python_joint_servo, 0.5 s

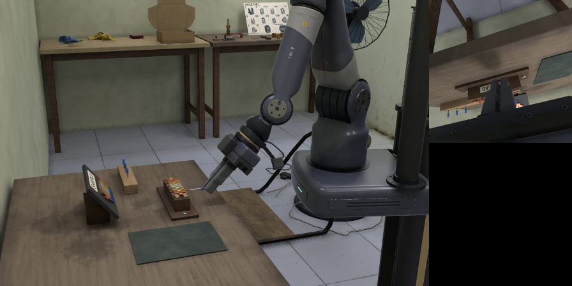R joints -39 28 127 -131 23 -27, 407 199 43, 66 16 -73, -24 97 -1, 4. Torso joints 455. Camera 454 1231 490, -5 -95 -32, -100 6 0
arm.servo_j([-0.686, 0.493, 2.224, -2.291, 0.403, -0.478])
arm.gripper.move(0.004)
torso.move(0.455)

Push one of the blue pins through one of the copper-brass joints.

arm.servo_j([-0.676, 0.519, 2.197, -2.325, 0.414, -0.453])
arm.gripper.move(0.001)
